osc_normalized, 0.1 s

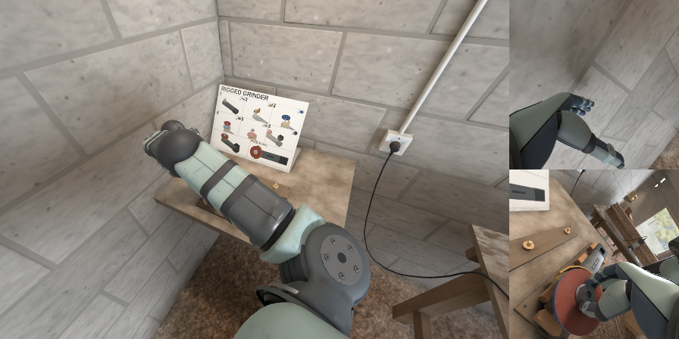R 474 -384 118, -1 -1 -100, -100 -9 1, 24, tips 9 20 104, 21 56 105, 10 59 106, -8 34 50. L 519 133 254, 5 4 -100, -100 -2 -5, 81, tips 13 11 103, 18 -89 104, 3 -90 105, -10 -90 102. Base. Head -58 45. Camera 99 -70 630, 38 -60 -70, -84 -54 0

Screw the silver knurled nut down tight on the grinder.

[0.001, -0.004, -0.001, 0.001, 0.000, -0.135, 0.78, 0.000, 0.000, 0.000, 0.000, 0.000, 0.000, 0.000, 0.000, 0.000, 0.000, 0.000, 0.000, 0.000, -0.004, 0.001, 0.000, 0.000, 0.000, -1.00, 0.000, 0.000, 0.000, 0.000, 0.000, 0.000, 0.000, 0.000, 0.000, 0.000, 0.000, 0.000, 0.000, 0.000, 0.000, 0.000, 0.000]
